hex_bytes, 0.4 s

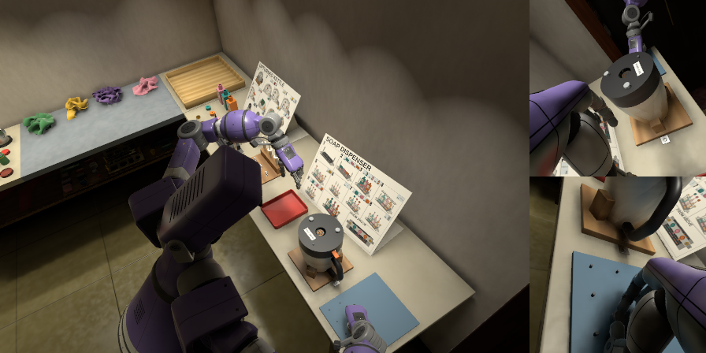R 162 1150 353, 0 100 0, 3 0 100, 4, tips 17 33 106, 18 60 107, 6 43 71, -10 41 63. L -1 890 783, 1 100 0, -63 0 78, 45, tips 15 -6 124, 15 -88 125, 7 -44 74, -10 -40 66. Base. Camera 1151, -8 74 67, 99 11 0

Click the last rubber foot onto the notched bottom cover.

8BC9494E18028019A7FFF80C8128038077F38008018017C78008017CD800800800800800800881800800800800800800800800800800800800800800800
